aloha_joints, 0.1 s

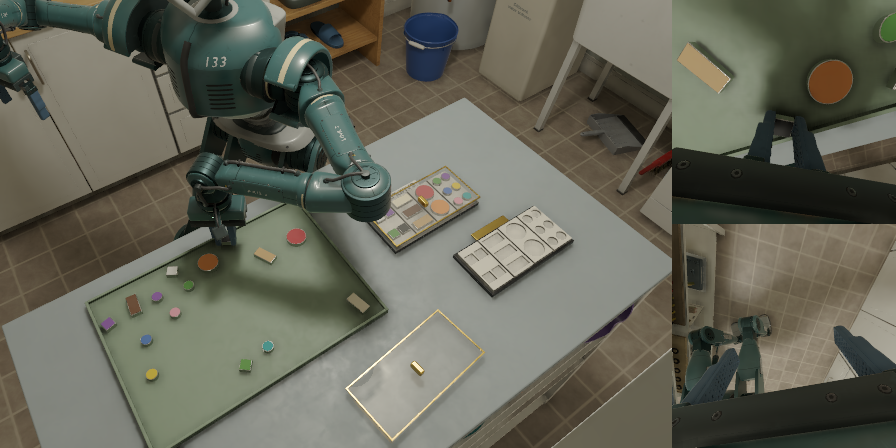R joints 52 83 -24 125 -77 115 -137, 310 -367 170, 0 0 -100, 0 -100 0, 110. L joints 89 53 -95 131 86 -86 108, 332 177 29, 0 0 -100, 50 -87 0, 21. Torso joints 337. Base. Camera 812 702 958, -54 -28 -79, -47 88 0
[1.561, 0.931, -1.655, 2.295, 1.505, -1.507, 1.885, 0.19, 0.899, 1.441, -0.419, 2.184, -1.347, 2.011, -2.396, 1.00, 0.337, 0.000, 0.000, 0.000]

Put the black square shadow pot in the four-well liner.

[1.596, 0.956, -1.627, 2.301, 1.558, -1.535, 1.862, 0.12, 0.895, 1.444, -0.421, 2.187, -1.348, 2.005, -2.396, 1.00, 0.338, 0.000, 0.000, 0.000]
